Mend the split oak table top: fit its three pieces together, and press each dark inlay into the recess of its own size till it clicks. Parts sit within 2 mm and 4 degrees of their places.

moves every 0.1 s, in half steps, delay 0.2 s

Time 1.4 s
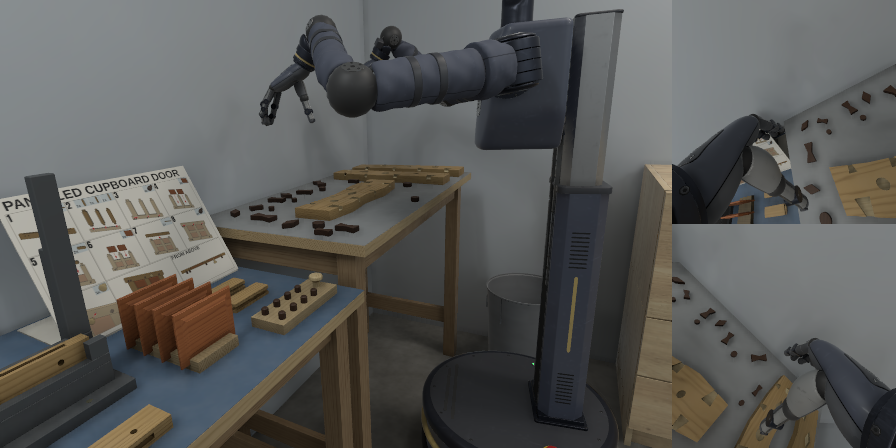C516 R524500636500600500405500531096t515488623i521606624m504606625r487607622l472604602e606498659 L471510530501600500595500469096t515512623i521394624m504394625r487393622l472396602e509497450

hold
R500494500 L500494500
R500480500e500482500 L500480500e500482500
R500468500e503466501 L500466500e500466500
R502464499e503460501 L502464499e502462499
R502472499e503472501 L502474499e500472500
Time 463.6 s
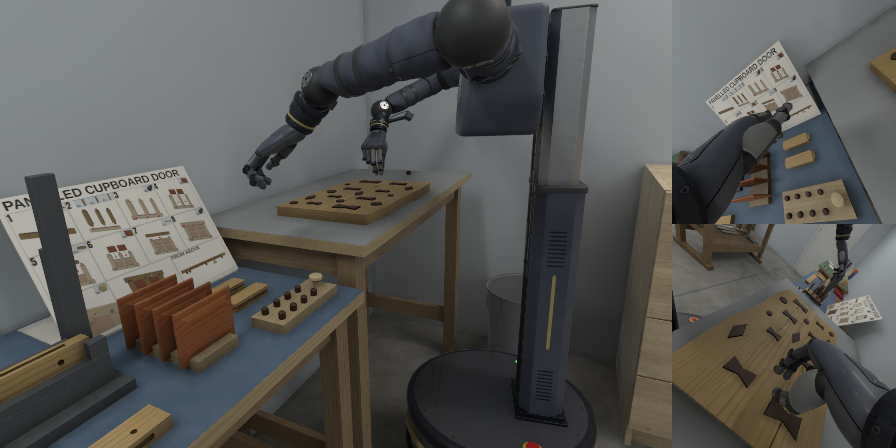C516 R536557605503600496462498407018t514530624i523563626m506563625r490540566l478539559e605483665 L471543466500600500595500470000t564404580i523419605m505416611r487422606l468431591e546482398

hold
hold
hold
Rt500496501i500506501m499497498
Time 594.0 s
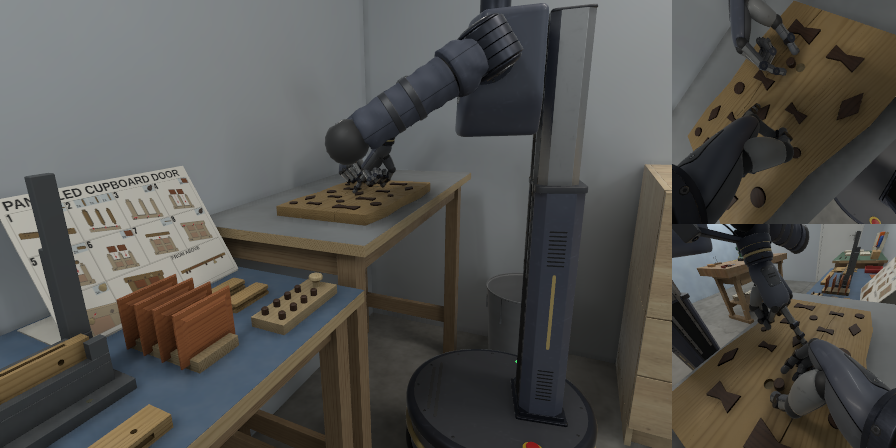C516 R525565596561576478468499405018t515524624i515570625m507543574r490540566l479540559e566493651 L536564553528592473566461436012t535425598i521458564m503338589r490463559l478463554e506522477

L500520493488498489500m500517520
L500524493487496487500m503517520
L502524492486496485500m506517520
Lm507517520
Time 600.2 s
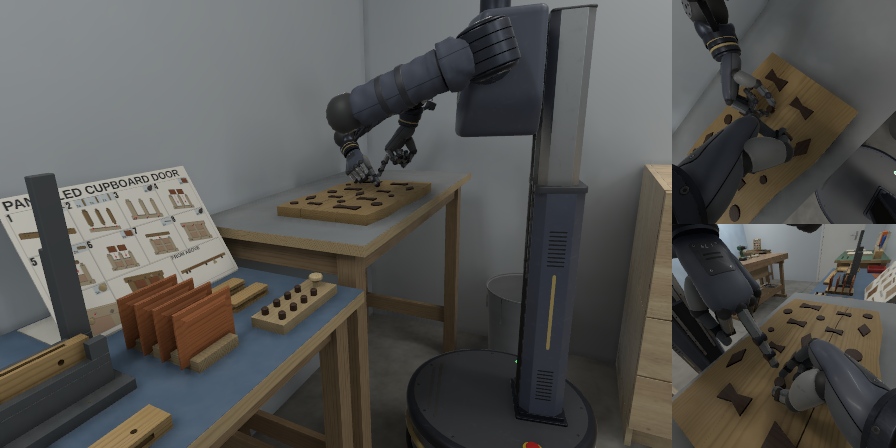C516 R531565594561576478468499405006t515532624i515562626m507543571r490540564l479539557e571492653 L555554574525594477568466436008t535425598i521458564m504346602r490463559l478463554e507508508

R500502500
hold
hold
hold
L497508507
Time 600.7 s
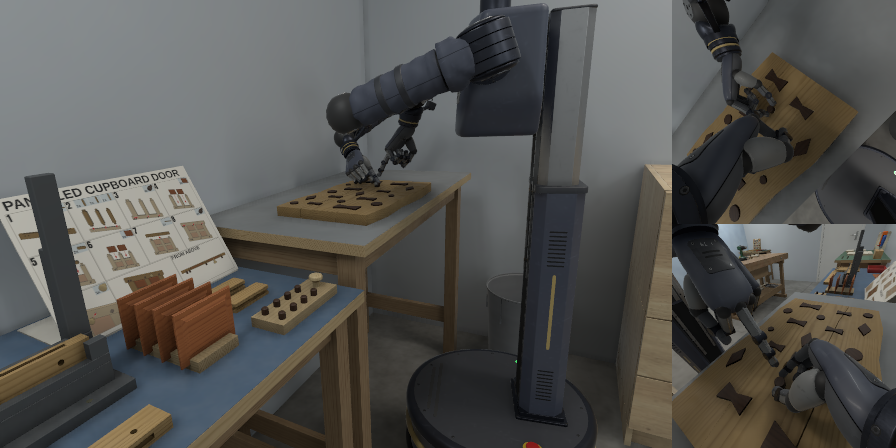C516 R531565595561576478468499405006t515532624i515562626m507543571r490540564l479539557e570493653 L555554574525594477568466436008t535425598i521458564m504346602r490463559l478463554e507508508

L494514516
L492518517
L493518514
L496512508
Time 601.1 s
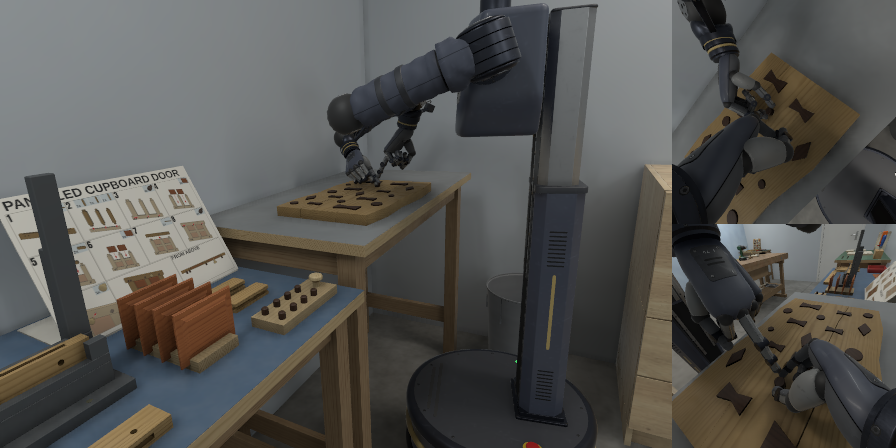C516 R531565594561576478468499405006t515532624i515562626m507543571r490540564l479539557e570493653 L554556576525594476568466436008t535425598i521458564m504346602r490463559l478463554e507509509

L498508504
L501506502
L500504500
hold
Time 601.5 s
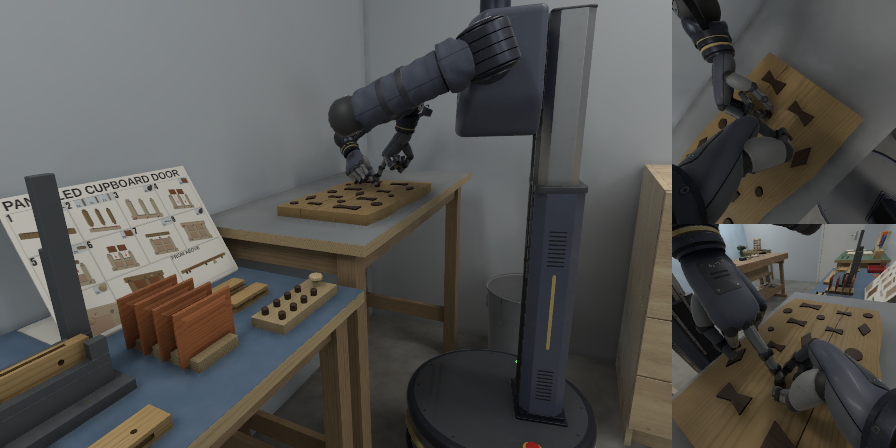C516 R531565594561576478468499405006t515532624i515562626m507543571r490540564l479539557e570493653 L553559578525594476569466436008t535425598i521458564m504346602r490463559l478463554e508510509

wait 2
Rt500501500i500499500
Rt500499500i500499500
Rt500498500i500501500
Rt500497500i500503500
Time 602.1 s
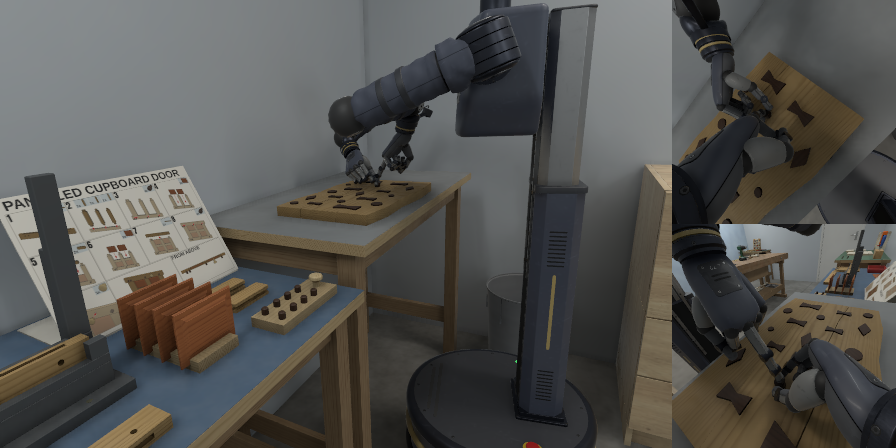C516 R531565595561576478468499405006t515531625i515562626m507543571r490540564l479539557e570493653 L553559578525594477569466436008t535425598i521458564m504346602r490463559l478463554e508510509

Rt500496500i500505500
Rt500496500i499505500m500500501r500500501l500500501
Ri500503500m500500502r500500502
Rl500500502
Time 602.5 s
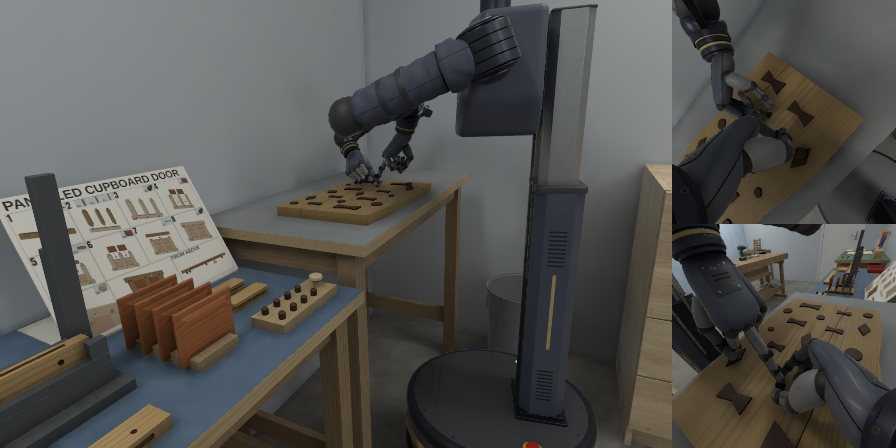C516 R531565595561576478468499405012t515527625i515566626m507543571r490540564l479539557e570493653 L553559578525594477569466436008t535425598i521458564m504346602r490463559l478463554e508510509

Rm500500502
hold
hold
hold
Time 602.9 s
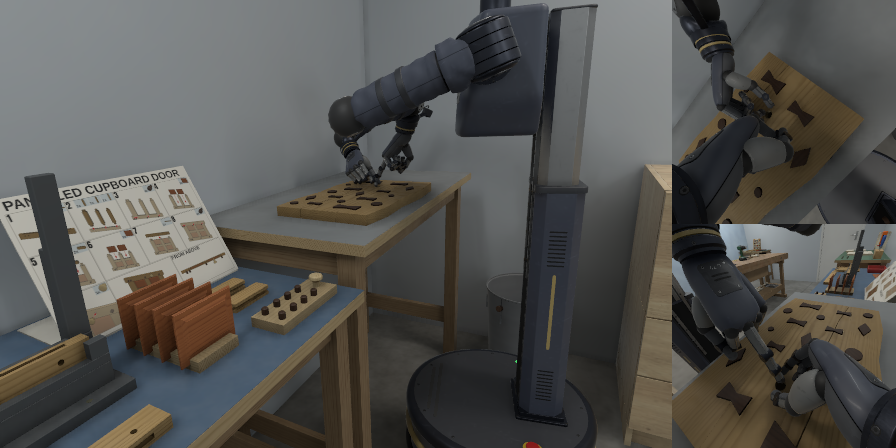C516 R531565595561576478468499405015t515526625i515568626m507543574r490540565l478539559e570493653 L553559578525594477569466436008t535425598i521458564m504346602r490463559l478463554e508510509

Rr500500501
hold
hold
hold
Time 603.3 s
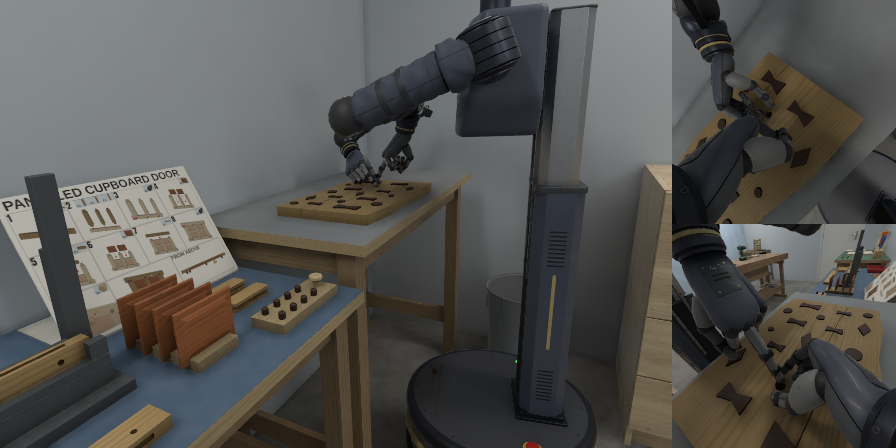C516 R531565595561576478468499405015t515526625i515568626m507543574r490540566l478539559e570493653 L553559578525594477569466436008t535425598i521458564m504346602r490463559l478463554e508510509

hold
hold
hold
hold
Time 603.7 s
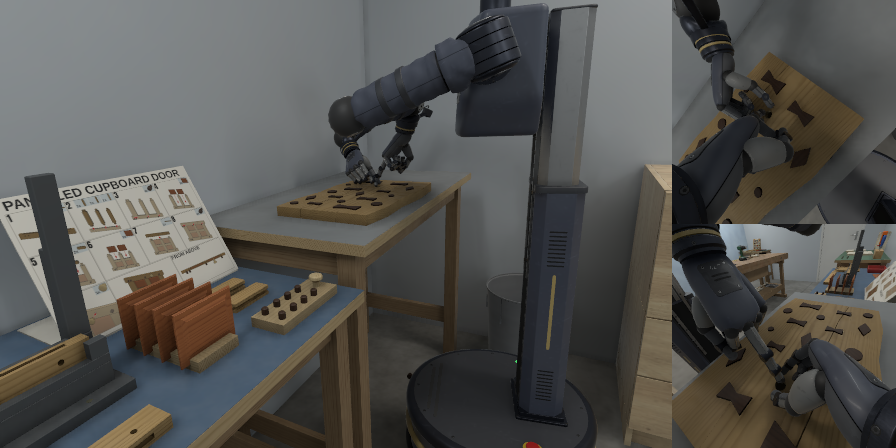C516 R531565595561576478468499405015t515526625i515568626m507543574r490540566l478539559e570493653 L553559578525594477569466436008t535425598i521458564m504346602r490463559l478463554e508510509

hold
hold
hold
hold
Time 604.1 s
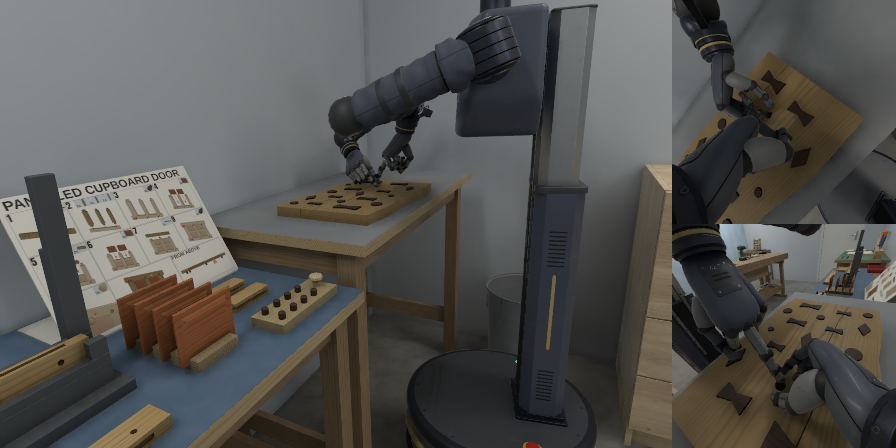C516 R531565595561576478468499405015t515526625i515568626m507543574r490540566l478539559e570493653 L553559578525594477569466436008t535425598i521458564m504346602r490463559l478463554e508510509

hold
hold
hold
hold
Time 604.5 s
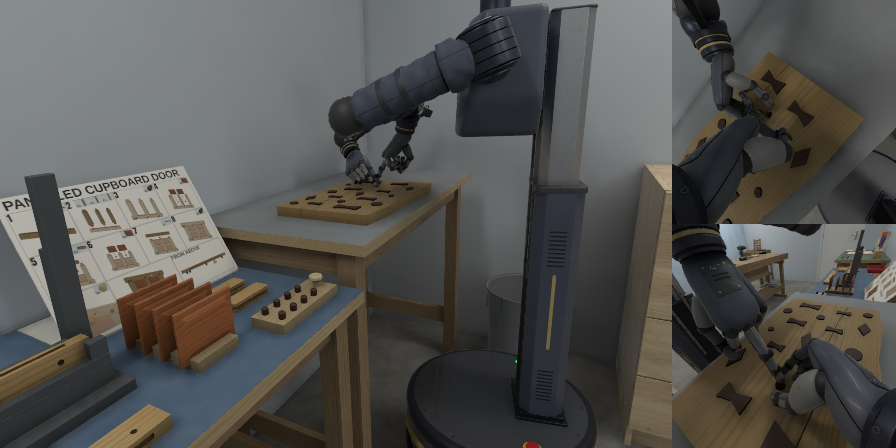C516 R531565595561576478468499405015t515526625i515568626m507543574r490540566l478539559e570493653 L553559578525594477569466436008t535425598i521458564m504346602r490463559l478463554e508510509

hold
hold
hold
hold
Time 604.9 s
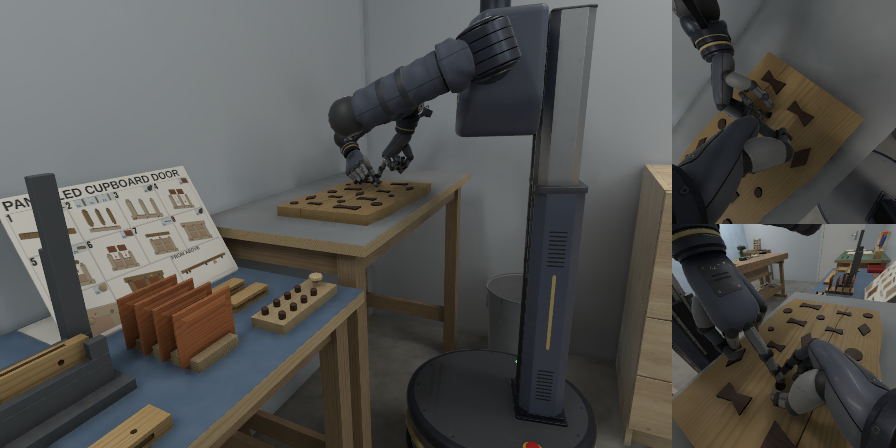C516 R531565595561576478468499405015t515526625i515568626m507543574r490540566l478539559e570493653 L553559578525594477569466436008t535425598i521458564m504346602r490463559l478463554e508510509

hold
hold
hold
hold
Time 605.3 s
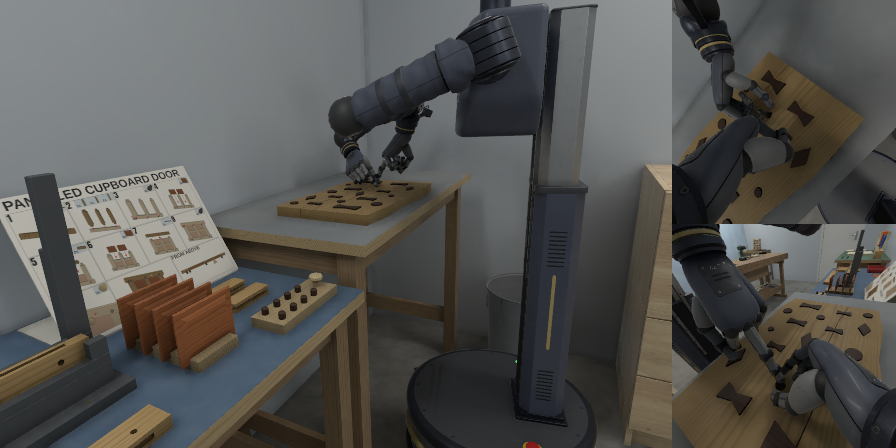C516 R531565595561576478468499405015t515526625i515568626m507543574r490540566l478539559e570493653 L553559578525594477569466436008t535425598i521458564m504346602r490463559l478463554e508510509

hold
hold
hold
hold
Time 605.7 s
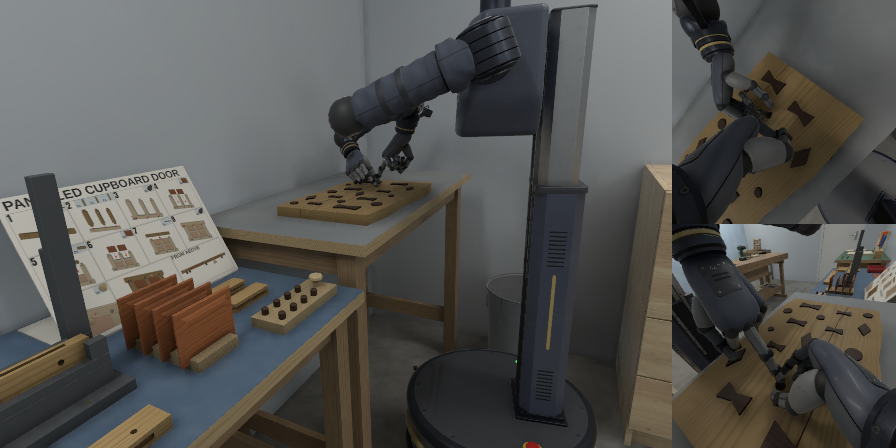C516 R531565595561576478468499405015t515526625i515568626m507543574r490540566l478539559e570493653 L553559578525594477569466436008t535425598i521458564m504346602r490463559l478463554e508510509

hold
L502474492
L497452481
L470450465502496503500
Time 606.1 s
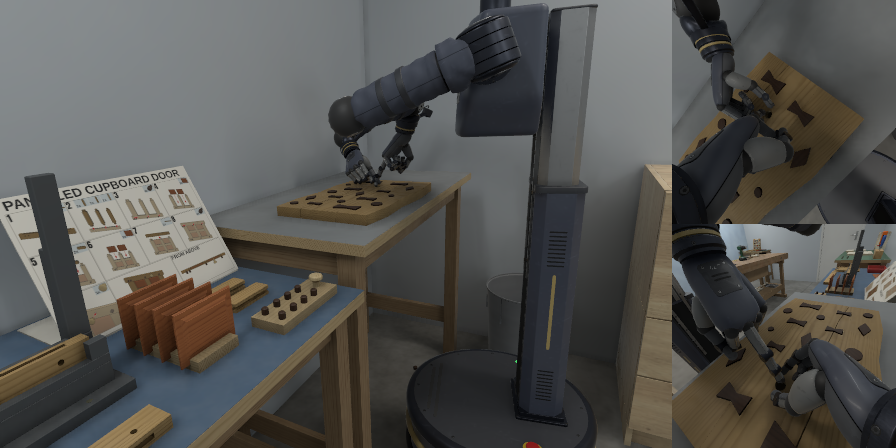C516 R531565595561576478468499405015t515526625i515568626m507543574r490540566l478539559e570493653 L553559578525594476568466436008t535425598i521458564m504346602r490463559l478463554e508510509

L441460450503492505500
L424468442505492504500
R499496498 L420474440504492502500
R499474498 L420476440502492503500e473472408
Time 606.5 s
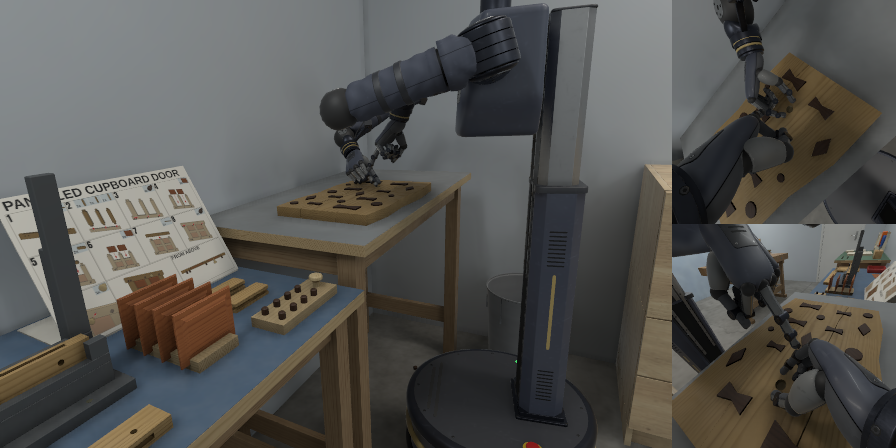C516 R531565595561576478468499405015t515526625i515568626m507543574r490540566l478539559e570493653 L544548569523595480572469438008t535425598i521458564m504347602r490463559l478463554e503506501

R501450502501502502500e512468511 L421476442502492506500
R507438514503510508500e541454526 L421476442504490507500
R510436527507518514500 L423480438504490507500
R511446536509524518500 L426486434503492505500
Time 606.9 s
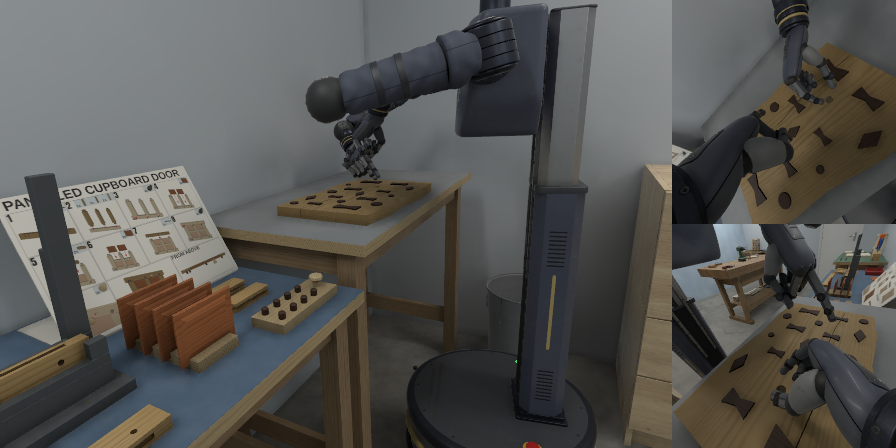C516 R531558595559577478466499406015t515526625i515568626m507543574r490540566l478539559e572489654 L526543556521596484576473441008t535425598i521458564m504346602r490463559l478463554e497500481

R512460537509524518500 L428492430503492505500
R512470537509524518500 L430496426504490507500
R510472537512524518500 L431500423503490508500
R511470536514526517500 L433502424503492508500
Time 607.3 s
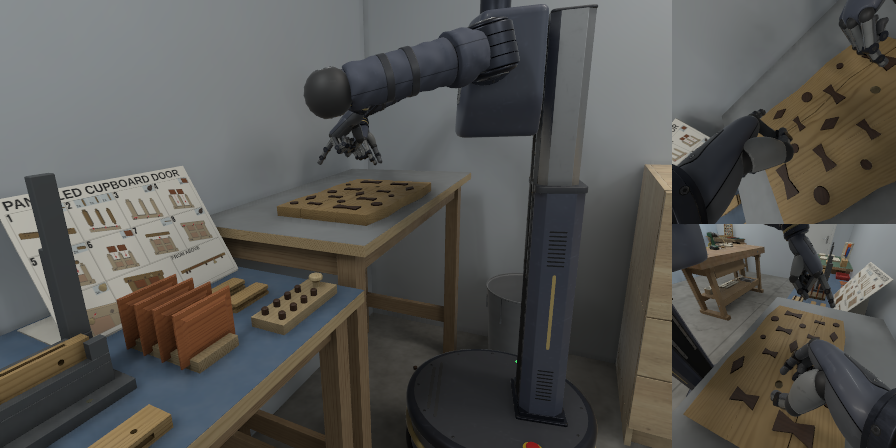C516 R533548603544586474451500413015t515526625i515568626m507543574r490540566l478539559e588481662 L509540542518598489582479446008t535425598i521458564m504346602r490463559l478463554e498498459

R512470537513526516500 L433502424505492508500e540486407
R512470537513524516500 L435502423505490508500e544484414
R510472534514524515500 L437502419503490508500e547486419
R508480526512518511500 L444504415503490508500e552486423
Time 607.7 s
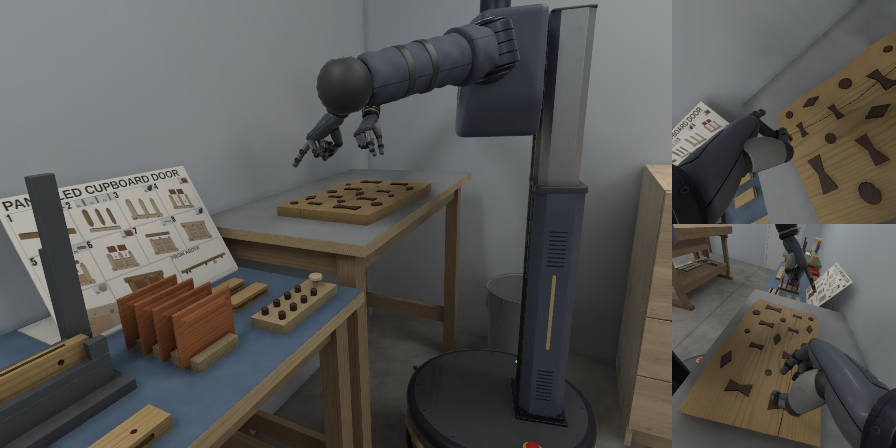C516 R534542611527593476434500425015t515526625i515568626m507543574r490540566l478539559e606479665 L494541525513599493586485451008t535425598i521458564m504346602r490463559l478463554e505495437

R507486517507512507500 L451504410503490508500e557484427
R503492508505506504500 L459504408504490507500
L466502405503490505500
R500500500500500500500 L472502403502492506500
